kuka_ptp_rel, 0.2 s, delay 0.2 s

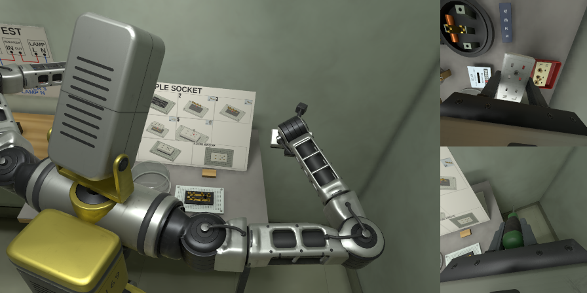R joints 95 72 -83 116 -111 72 -146, 509 -318 256, 64 -1 -77, 16 -98 14, 29. L joints 113 58 -122 92 -78 78 129, 469 350 140, 0 0 -100, 98 19 0, 51. Torso joints 395. Base. Camera -283 -329 925, 71 21 -68, 35 -93 8

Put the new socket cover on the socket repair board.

R: PTP_REL {A1 -0.01, A2 0.02, A3 0.00, A4 -0.05, A5 0.03, A6 -0.04, A7 -0.06}
R: GRIP(0.0)
L: PTP_REL {A1 -1.00, A2 -3.03, A3 2.16, A4 5.84, A5 -0.44, A6 -0.21, A7 -7.85}
L: GRIP(41.2)
